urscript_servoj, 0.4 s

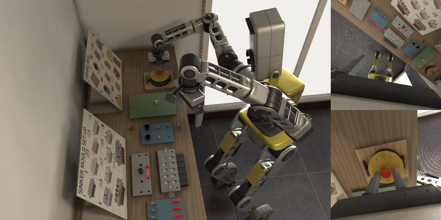R joints 73 113 -85 100 -85 77 -81, 227 -587 902, 0 0 -100, -92 38 0, 34. L joints 143 -5 -125 34 -30 116 -144, 446 41 1303, 0 0 -100, 0 -100 0, 110. Torso joints 388. Base. Camera 861 649 2166, -31 -58 -76, -86 50 -3
servoj([1.2673, 1.9705, -1.4917, 1.7445, -1.4843, 1.3518, -1.4077]) # right
rq_move(176) # right
servoj([2.4999, -0.0867, -2.1883, 0.5951, -0.5205, 2.0185, -2.5159]) # left
rq_move(0) # left
set_torso([0.388])
set_base([0.000, 0.000, 0.0000])

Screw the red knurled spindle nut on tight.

servoj([1.3012, 1.9670, -1.5144, 1.7435, -1.4976, 1.3650, -2.2996]) # right
servoj([2.5013, -0.0826, -2.1882, 0.6067, -0.5199, 2.0113, -2.5126]) # left
set_torso([0.389])
set_base([0.000, 0.000, 0.0003])
